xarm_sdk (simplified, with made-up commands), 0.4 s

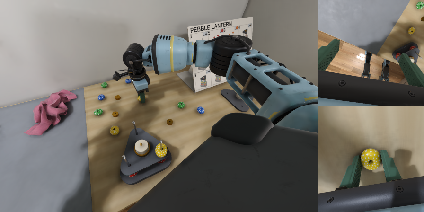R 596 -243 15, 0 -1 -100, 97 -24 0, 36. L 515 185 388, 0 0 -100, 0 -100 0, 110. Base. Head -38 48. Camera 205 -48 431, 53 -41 -75, -61 -79 0
right.set_servo_cartesian([596.2, -242.9, 14.7, -179.9, 0.5, 76.2])
right.set_gripper_position(279)
left.set_servo_cartesian([515.1, 185.3, 387.6, 179.9, -0.1, 0.1])
left.set_gripper_position(850)
base.move(0.0, 0.0, 0.0)
head.move(-37.9, 48.2)

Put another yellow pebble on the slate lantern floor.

right.set_servo_cartesian([593.6, -242.1, 25.7, -179.9, 0.5, 76.1])
right.set_gripper_position(187)
